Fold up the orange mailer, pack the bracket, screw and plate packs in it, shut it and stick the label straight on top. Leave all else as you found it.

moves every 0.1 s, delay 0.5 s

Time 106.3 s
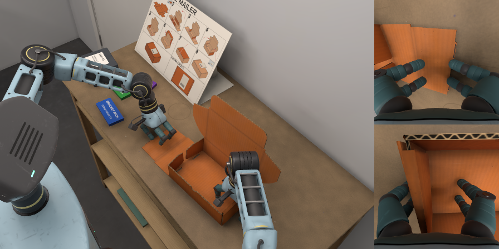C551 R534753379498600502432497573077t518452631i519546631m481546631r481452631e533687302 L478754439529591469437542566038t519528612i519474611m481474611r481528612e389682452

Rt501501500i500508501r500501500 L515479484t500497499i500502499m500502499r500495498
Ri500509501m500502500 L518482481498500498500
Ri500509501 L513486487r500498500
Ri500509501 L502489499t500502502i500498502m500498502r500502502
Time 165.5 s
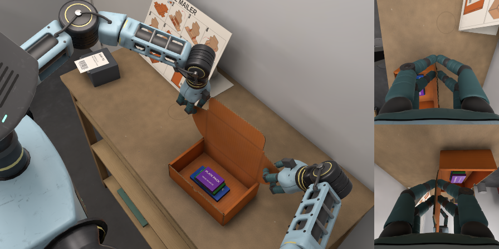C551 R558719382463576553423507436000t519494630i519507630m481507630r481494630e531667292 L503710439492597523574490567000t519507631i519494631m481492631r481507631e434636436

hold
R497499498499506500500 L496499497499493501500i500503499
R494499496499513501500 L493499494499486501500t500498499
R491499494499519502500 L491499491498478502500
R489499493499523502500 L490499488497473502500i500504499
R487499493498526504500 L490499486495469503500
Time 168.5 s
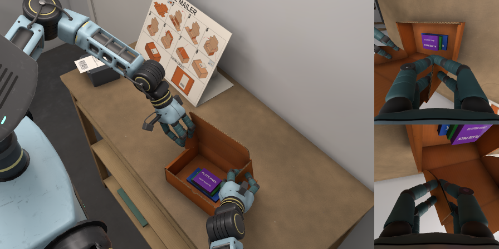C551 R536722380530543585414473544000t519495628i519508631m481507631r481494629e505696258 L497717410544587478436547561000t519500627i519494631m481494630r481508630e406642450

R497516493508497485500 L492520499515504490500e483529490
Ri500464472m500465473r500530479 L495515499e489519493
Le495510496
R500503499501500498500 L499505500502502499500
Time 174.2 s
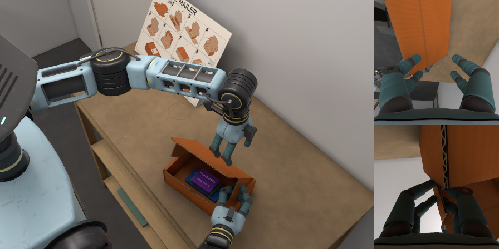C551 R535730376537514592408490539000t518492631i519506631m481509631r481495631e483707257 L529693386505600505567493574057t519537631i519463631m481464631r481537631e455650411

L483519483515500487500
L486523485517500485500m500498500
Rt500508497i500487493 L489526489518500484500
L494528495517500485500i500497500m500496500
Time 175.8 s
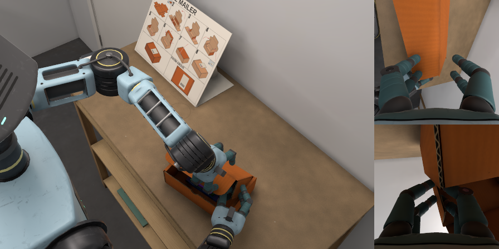C551 R535730376537514592408490539000t518490632i519506631m481509632r481494631e483707257 L519704377530589535557454568058t519537631i519462631m481461631r481537631e453655416

Rm500502500
L498500500i500501500
hold
hold
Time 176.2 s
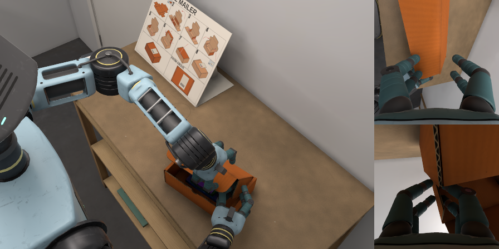C551 R535730376537514592408489538020t518480631i519517631m481518631r481483631e484707257 L519703377529589535557455568059t519537631i519461631m481462631r481537631e453655416

Rt500501500
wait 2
Li500501500
hold
R498500501
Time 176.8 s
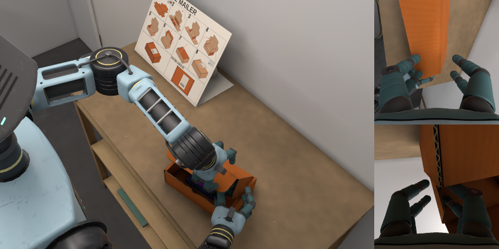C551 R535730376537514592408489538023t518480631i519520631m481521631r481480631e484707257 L519703377529589535557455568058t519537631i519462631m481462631r481537631e453655416

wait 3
R492497492499496500500t500497500i500503500m500502500r500497500
R484495483499493499500
R479494476499490499500m500502500 L499500500
R478493475498489500500
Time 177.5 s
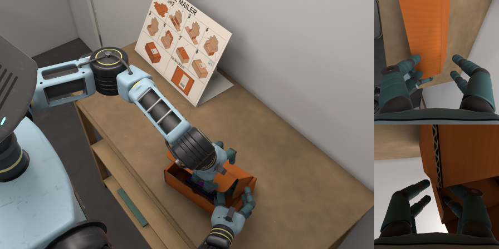C551 R535730376537514592408489538023t518480631i519520631m481521631r481480631e483707257 L519703377529589535557455568057t519537631i519463631m481463631r481537631e453655416

R484494477495489504500
R492496481490490509500
R502498486485492514500
R509499491482494517500
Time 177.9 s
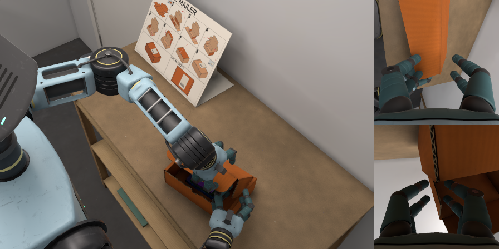C551 R531729371531515594406490533028t518478631i519522631m481522631r481478631e486702251 L519703377529589535557455568057t519537631i519463631m481463631r481537631e453655416

R513500493481496519500e555441507
R516501492480498518500e547445512 Li500499500
R517502490481498517500e534457512
R515501491482498517500e522472510
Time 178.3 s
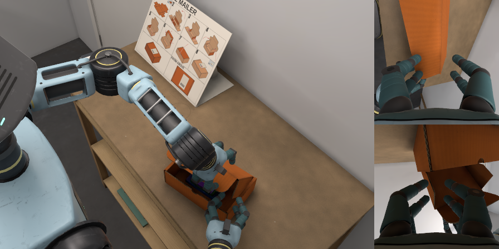C551 R528728365519525595404485523029t518477631i519523631m481523631r481477631e498688243 L519703377529589535557455568057t519537631i519464631m481463631r481537631e453655416

R515500493481496519500
R517499495477495523500
R520500495474494527500
R522500494472495529500 Lm500500501
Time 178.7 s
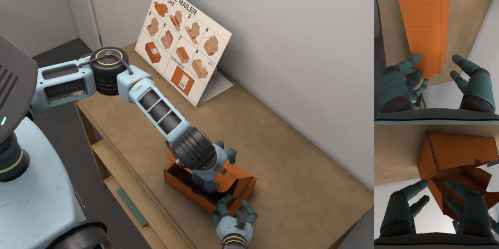C551 R533730362508548587408471525029t518477631i519523631m481523631r481477631e514671246 L519703377529589535557455568057t519537631i519463631m481463631r481537631e453655416

R517502505471496529500
R509506523471497527500 Li500498500
R501511536474498523500 Li500499500m500499500
R495515541478499518500
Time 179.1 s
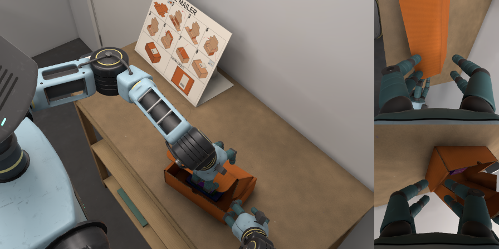C551 R539731359490568572415456530029t518477631i519523631m481523631r481477631e519669252 L519703377529589535557455568057t519537631i519463631m481463631r481537631e453655416

R494518533484500512500
R494521520
R496517508
R497511502 Li500501500
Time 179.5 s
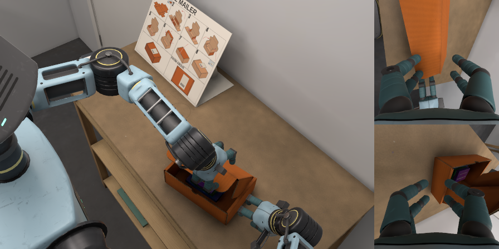C551 R543734365461581545431442544029t518477631i519523631m481523631r481477631e526675272 L519703377529589535557455568057t519537631i519463631m481463632r481537631e453655416

hold
hold
hold
L500501502
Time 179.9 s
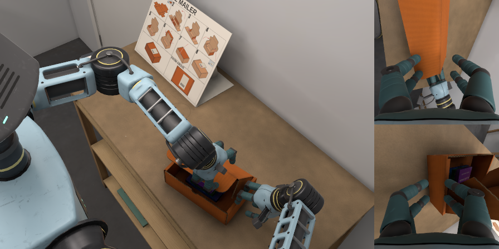C551 R542739372454581536436442550030t518477631i519524631m481524631r481477631e527679288 L519703377529589535557455568057t519537631i519463631m481463631r481537631e453655416

Ri500497500m500497500 L500507501504499497500
L501514499507498494500
Ri500496500m500496500 L500519498510498492500
Ri500496501 L500521498510498491500m500499500
Rm500496500 L499521499510499492500
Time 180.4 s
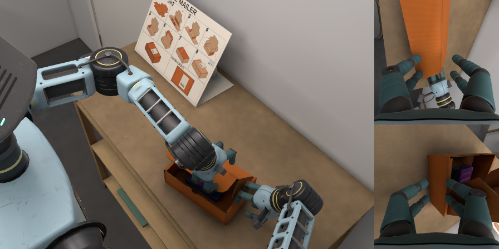C551 R542740372454581536436442550031t518477631i519525631m481525631r481477631e527679288 L519703377529589535557455568057t519537631i519463631m481463631r481537631e453655416

Rm500496500 L500522500509499492500
Ri500496500m500495500 L500522502507499494500i500499500
L501522503506500495500
Ri500495500 L503521505
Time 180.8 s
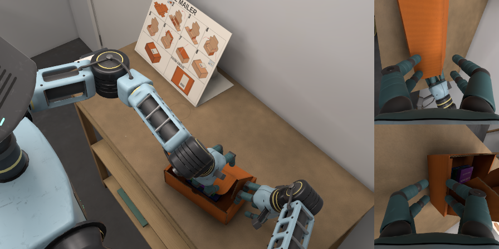C551 R542740372454581536436441550031t518477631i519525631m481525631r481477631e527679288 L519708376534584542553446566057t519537631i519463631m481463631r481537631e454656413

L505520507501500499500m500501500
Rm500495500 L507517510498500501500
L508515511495500503500
Ri500495500m500495500 L506510510m500501500
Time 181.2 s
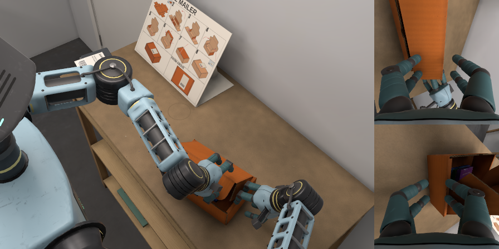C551 R542740372454581536436441550030t518477631i519524631m481524631r481477631e527679288 L519714376540577550548436560057t519537631i519463631m481462631r481537631e455659411

hold
Li500500501m500501500
Rm500495499 L500501502
hold
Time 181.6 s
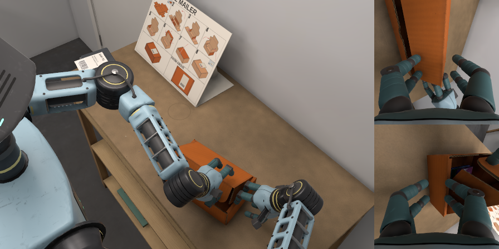C551 R542739372454581537436441550030t518477631i519524631m481524631r481477631e527679289 L521721378540576551547435560057t519537631i519463631m481462631r481537631e454662410

Rm500494499 L500501502500500500500i500501500m500501500
Ri500495499 L499504501t500498500i500503500m500503500r500497500
L498510499499500501500t500495499i500508499m500508499r500492499
L496515496498500502500t500494499i500509499m500509499r500491499
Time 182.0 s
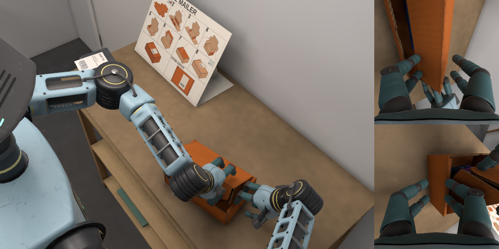C551 R542739372454581537436441550030t518477631i519524632m481524631r481477631e527679288 L522722380539579548548438562058t519537631i519462631m481463631r481537631e454662411

Ri500495499 L495517494t500494499i500509499m500510499r500491499
L493514494496500504500t500494500i500508499m500508500r500492499
L492510493492500507500i500506499
L492506494488500510500m500505500
L492505494485500511500i500502500r500493499
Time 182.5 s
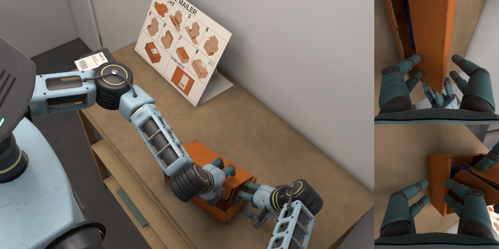C551 R542739372454581537436441550029t518477631i519523631m481523631r481477631e527679289 L522725379538580547549439563049t519533631i519467631m481468630r481532631e454663411

L494504495485500511500
L497504498484500512500t500494499i500506500m500507499r500491499
L499504501485500512500t500493499i500506499m500506499
Rm500495499 L501504503484500512500i500506499m500505499r500492499
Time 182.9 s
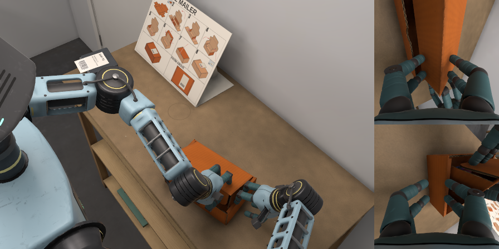C551 R542739372454581537436441550030t518477631i519523631m481523631r481477631e527679288 L520729377532585541553448567042t519530631i519472630m481472631r481530631e453665411

L503504505485500512500t500494499i500505499m500505499r500492498
L505505507485500512500i500503500m500503500r500493499
L506508509486500511500t500498500i500501500m500502500r500496499
L507512510487500510500t500500501i500501500m500502500r500499500
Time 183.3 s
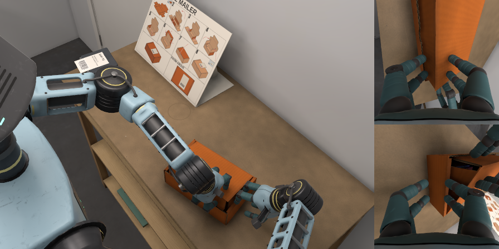C551 R542739372454581537436441550030t518477631i519523631m481523631r481477631e527679288 L518730375522594528558465574035t519527631i519475630m481477630r481526631e452667413

L507513510490500508500i500501500m500502500r500501501
Ri500495500 Lt500502501i500501500m500502499r500502501
R500502499 L503498505497500502500t500502501i500501500r500502501
R502494498 L501483504t500506501i500496501m500496500r500506501
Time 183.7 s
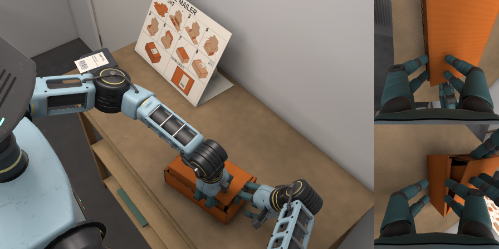C551 R541739372454581537436441550029t518477631i519523631m481523631r481477631e527679288 L519731376509599511561486578028t519522630i519477630m481477631r481522630e451669413

R503486497 L500477503t500507501
R505479496499500499500 L499482502t500504500
R504479497i500500499m500501500
R502485497i500503500m500503500
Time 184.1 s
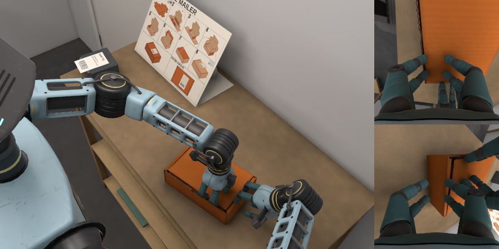C551 R542739372454581536436441550029t518477631i519523631m481523631r481477631e527679288 L521735378500600500562500579030t519522631i519476631m481476631r481522630e452670411

Ri500504500m500504500
L499500500
hold
hold
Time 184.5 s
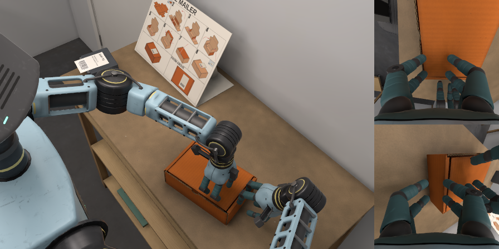C551 R543735371455582536436442551025t518477631i519519631m481519630r481477631e528677287 L521729379500600500562500579039t519528631i519472631m481472631r481527631e452668413

L480494514502500498500t500495500i500505499m500505500r500496500
L462489528503500497500t500497499i500506498m500504499r500495499
L448485540504500496500t500496500i500504500m500504500r500496500
R497499502500498499500t500504500i500496500m500495500r500505500 L443484544505500496500t500497499i500504499m500504499r500496499
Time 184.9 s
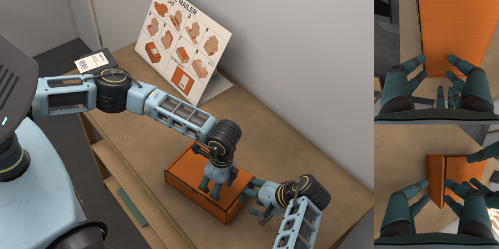C551 R544733370455582535436443551029t518477631i519522631m481523630r481477631e529676286 L521729379500600500562500579039t519528631i519472632m481472631r481527631e452668412

R497495503502490494500m500491500 L442484544505500497500t500494499i500509498m500509498r500491498
R498492504503480489500t500504500i500496500m500497500 L443484543505500497500t500499500i500503500m500502500r500497500
R497488505504473485500t500504500i500496500m500496500r500505500 L443484542505500497500t500502501i500498501m500498501r500502501
R497487506505470483500t500504500i500496500m500497500 L443484543505500497500
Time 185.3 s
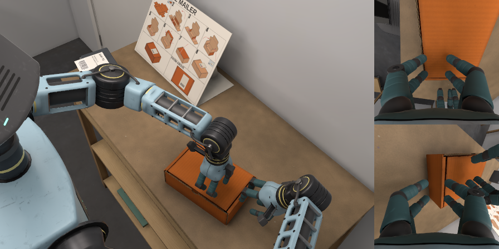C551 R544733370455582535436442551029t518477631i519523631m481523630r481477631e529676286 L513726386503600503562496579031t519524631i519477630m481476630r481524631e445667424

R496486507505469482500t500502500i500498500m500499500r500501500 L442484544505499497500i500496501
R496487507505469482500t500505498i500491497m500491497r500509497 L442484544506499497500
R496487507505469482500t500502500i500498500m500499500r500502500 L444486546506500497500
R496487506505469483500t500506498i500489496m500490496r500511496 L447489548506502497500
